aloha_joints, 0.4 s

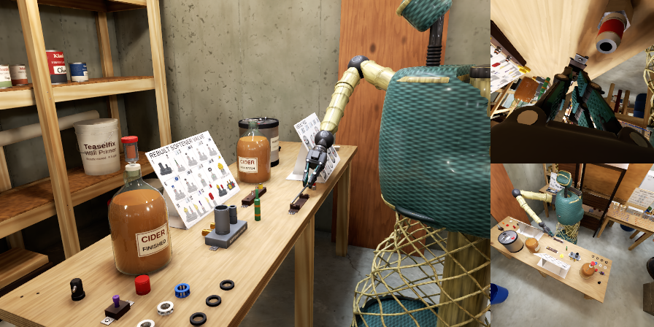R joints 113 29 44 133 -23 0 94, 465 100 61, -12 78 -62, -95 -26 -15, 12. Torso joints 562. Base. Camera -308 1374 564, 64 -72 -27, -76 -65 -4
[1.967, 0.510, 0.769, 2.317, -0.401, -0.006, 1.633, 0.11, 0.562, 0.000, 0.000, 0.000]

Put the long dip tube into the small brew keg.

[1.981, 0.515, 0.774, 2.322, -0.393, -0.014, 1.635, 0.00, 0.562, 0.000, 0.000, 0.000]
